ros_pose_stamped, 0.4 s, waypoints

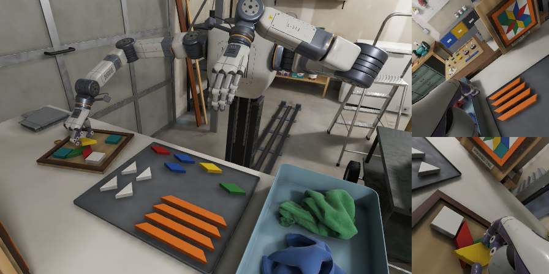R 558 -474 54, 0 1 -100, 98 18 0, 21, tips 17 22 107, 17 70 108, 6 45 62, -10 43 56, -22 42 51. L 525 113 360, 0 0 -100, -100 0 0, 96, tips 15 12 123, 21 -106 124, 4 -106 125, -13 -107 122, -28 -104 102. Base. Camera 1102 347 608, -77 -37 -52, -45 89 3
right_pose: {position: {x: 0.5584, y: -0.4743, z: 0.0545}, orientation: {x: -0.641, y: -0.768, z: -0.004, w: 0.001}}
right_gripper: {position: 0.0210}
right_thumb: {thumb_x: 0.0168, thumb_y: 0.0215, thumb_z: 0.1071}
right_index: {index_x: 0.0168, index_y: 0.0699, index_z: 0.1081}
right_middle: {middle_x: 0.0063, middle_y: 0.0451, middle_z: 0.0625}
right_ring: {ring_x: -0.0101, ring_y: 0.0433, ring_z: 0.0559}
right_little: {little_x: -0.0218, little_y: 0.0418, little_z: 0.0513}
left_pose: {position: {x: 0.5251, y: 0.1126, z: 0.3595}, orientation: {x: 0.707, y: -0.707, z: 0.000, w: 0.000}}
left_gripper: {position: 0.0960}
left_thumb: {thumb_x: 0.0151, thumb_y: 0.0120, thumb_z: 0.1231}
left_index: {index_x: 0.0211, index_y: -0.1057, index_z: 0.1242}
left_middle: {middle_x: 0.0040, middle_y: -0.1062, middle_z: 0.1253}
left_ring: {ring_x: -0.0125, ring_y: -0.1069, ring_z: 0.1215}
left_little: {little_x: -0.0281, little_y: -0.1044, little_z: 0.1022}
base: {forward: 0.0000, left: 0.0000, turn_left: 0.000}

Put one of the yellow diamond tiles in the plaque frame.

right_pose: {position: {x: 0.5712, y: -0.5166, z: 0.0438}, orientation: {x: -0.603, y: -0.797, z: -0.002, w: -0.002}}
right_gripper: {position: 0.0049}
right_thumb: {thumb_x: 0.0168, thumb_y: 0.0325, thumb_z: 0.1029}
right_index: {index_x: 0.0188, index_y: 0.0580, index_z: 0.1031}
right_middle: {middle_x: 0.0063, middle_y: 0.0451, middle_z: 0.0624}
right_ring: {ring_x: -0.0102, ring_y: 0.0436, ring_z: 0.0556}
right_little: {little_x: -0.0215, little_y: 0.0418, little_z: 0.0513}
left_pose: {position: {x: 0.5253, y: 0.1127, z: 0.3594}, orientation: {x: 0.707, y: -0.707, z: 0.000, w: 0.000}}
base: {forward: 0.0002, left: 0.0000, turn_left: 0.000}
